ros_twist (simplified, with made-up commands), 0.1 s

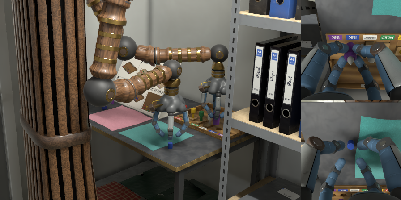R 356 -94 71, 0 0 -100, 52 85 0, 45, tips 0 -32 179, 32 0 179, 0 33 179, -33 0 178. L 612 -75 104, -1 -3 -100, -85 53 -1, 24, tips 0 19 179, 21 0 179, 0 -24 179, -23 0 179. Base. Camera -583 -1586 841, 46 82 -33, 87 -49 1

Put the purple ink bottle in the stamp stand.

right_twist: {linear: {x: 0.001, y: -0.004, z: -0.001}, angular: {x: 0.00, y: 0.00, z: 0.00}}
right_gripper: {position: 0.045}
right_thumb: {thumb_x: 0.000, thumb_y: 0.000, thumb_z: 0.000}
right_index: {index_x: 0.000, index_y: 0.000, index_z: 0.000}
right_middle: {middle_x: 0.000, middle_y: 0.000, middle_z: 0.000}
right_ring: {ring_x: 0.000, ring_y: 0.000, ring_z: 0.000}
left_twist: {linear: {x: 0.118, y: -0.146, z: -0.077}, angular: {x: 0.11, y: -0.05, z: -0.01}}
left_gripper: {position: 0.009}
left_thumb: {thumb_x: 0.000, thumb_y: 0.000, thumb_z: 0.000}
left_index: {index_x: 0.000, index_y: 0.000, index_z: 0.000}
left_middle: {middle_x: 0.000, middle_y: 0.000, middle_z: 0.000}
left_ring: {ring_x: 0.000, ring_y: 0.000, ring_z: 0.000}
cmd_vel: {linear: {x: 0.000, y: 0.000}, angular: {z: 0.00}}
